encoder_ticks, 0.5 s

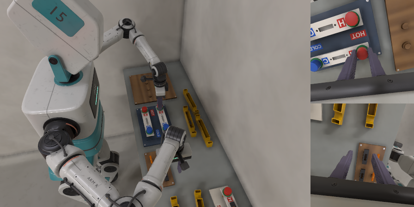R joints 89 50 -95 111 -92 85 -36, 427 -217 108, 0 0 -100, -99 -12 0, 53. L joints 98 46 -114 110 -91 71 61, 424 210 63, 0 0 -100, 3 100 0, 30. Torso joints 383. Base. Camera 325 -643 991, 6 68 -73, 99 -10 -2
3062,2622,972,3307,998,3019,1634,53,3158,2573,753,3299,1009,2858,2746,30,383,0,0,2048

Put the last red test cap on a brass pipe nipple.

3061,2622,972,3307,998,3018,1634,53,3163,2577,742,3299,1010,2845,1985,0,383,0,0,2048
